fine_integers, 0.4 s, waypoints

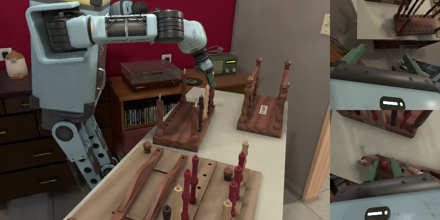R 567 2 170, 42 2 -91, 6 -100 1, 32. L 339 351 297, 49 -42 -76, -64 -77 0, 110. Base. Camera 265 -1178 585, 7 90 -42, 100 -7 2
56732,166,17036,-30632,-991,-6796,3231,33876,35052,29669,25801,-9401,9428,11000,0,0,0

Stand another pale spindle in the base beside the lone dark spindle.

56665,-832,20036,-30480,-943,-6882,3231,33900,35059,29713,25804,-9400,9412,11000,-66,-39,-4
